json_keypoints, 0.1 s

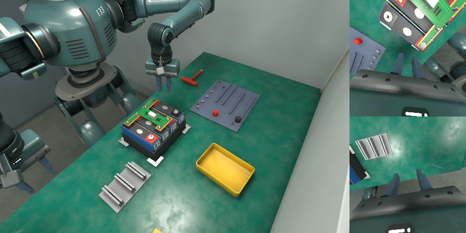R 400 -371 992, 0 0 -100, 8 -100 0, 46. L 359 99 940, -1 -1 -100, -89 -46 1, 23. Base. Camera 791 -312 1425, -47 49 -73, 76 65 -4
{"right": {"points": [399.9, -370.9, 1111.7, 397.2, -338.6, 991.6, 402.7, -404.2, 991.8]}, "left": {"points": [360.1, 100.0, 1060.2, 340.1, 88.6, 940.5, 378.3, 108.5, 940.0]}, "base": [0.0, 0.0, 0.000]}

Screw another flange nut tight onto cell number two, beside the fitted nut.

{"right": {"points": [400.0, -371.3, 1111.5, 397.4, -338.9, 991.4, 402.8, -404.5, 991.6]}, "left": {"points": [364.1, 115.5, 1057.9, 348.1, 98.7, 938.2, 378.2, 129.5, 937.6]}}
